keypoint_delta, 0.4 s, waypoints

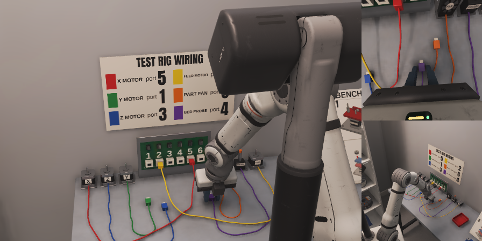R 87 731 1011, -7 92 38, 98 0 18, 24. Camera 1597, 0 43 90, 100 1 0

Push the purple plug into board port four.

R500500500524499505477499496
